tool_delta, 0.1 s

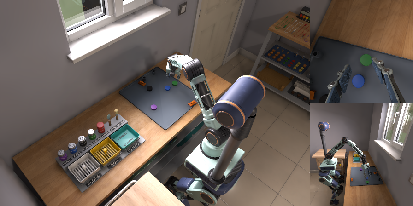R 182 1261 1348, 9 90 42, 97 0 -23, 58. Base. Camera 1364, 3 76 65, 100 -4 0

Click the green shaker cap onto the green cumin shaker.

R510514525499501502500 B500500500
